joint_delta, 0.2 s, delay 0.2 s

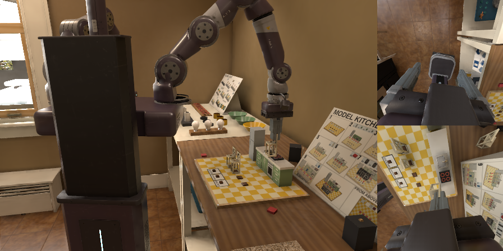R joints 87 42 -8 124 1 20 -101, 78 -547 186, 1 -1 -100, 21 -98 1, 3. L joints -13 36 21 95 0 28 13, 452 99 163, 0 0 -100, 0 -100 0, 94. Torso joints 819. Base. Camera -847 -325 493, 96 9 -28, 8 -100 -2

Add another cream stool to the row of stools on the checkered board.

R470497610620474281533497 L499509465524500502501500 T494 B500500500
